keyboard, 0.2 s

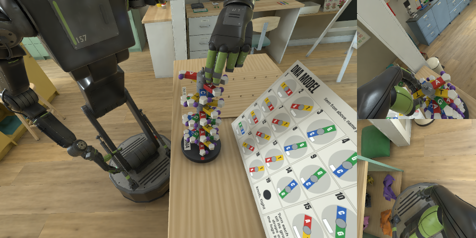R -377 762 460, 70 48 53, -4 77 -64, 96, tips 15 -12 123, 21 106 124, 4 106 125, -13 107 122, -28 104 102. L 68 210 340, -10 99 -2, 33 5 94, 12, tips 15 -33 124, 24 -60 125, 6 -61 125, -10 -43 56, -22 -42 51. Base. Camera 1307, -6 71 70, 100 8 0

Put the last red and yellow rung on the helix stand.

L> z4 thumb 0 3 1 index 0 -3 1 middle 0 -4 1
